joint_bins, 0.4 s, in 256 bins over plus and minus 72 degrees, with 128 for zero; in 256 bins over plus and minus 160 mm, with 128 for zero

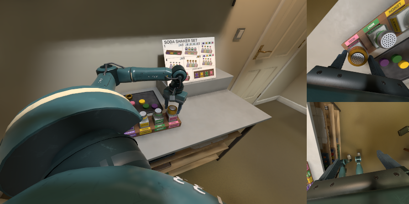R joints 113 39 -101 82 -73 97 -137, 516 -220 280, 0 0 -100, 0 -100 0, 110. L joints 70 70 -71 110 -96 93 59, 412 340 113, -1 0 -100, -34 94 0, 64. Torso joints 374. Base. Head 54 40. Camera 80 68 512, 45 62 -64, 81 -59 0

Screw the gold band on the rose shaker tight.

128 128 128 128 128 128 128 255 125 128 131 128 127 129 201 92 128 128 128 128 128 128
